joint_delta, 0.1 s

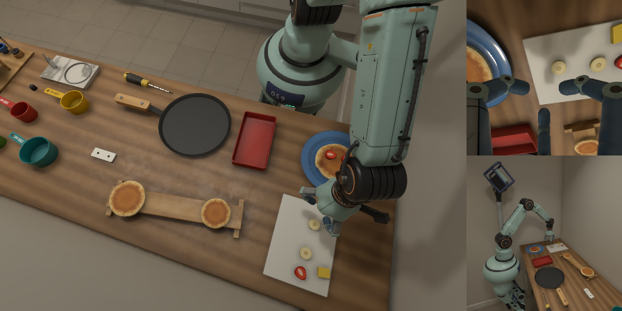R joints -29 32 98 -3 46 61, 447 250 93, -1 0 -100, 86 -50 -1, 44, tips 0 -30 133, 26 15 132, -26 15 133. Torso joints 312. Base. Camera 656 128 723, -33 -22 -92, -48 88 -4

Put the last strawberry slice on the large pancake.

R521576356502562475501t500500500i500500500m500500500 B500500500
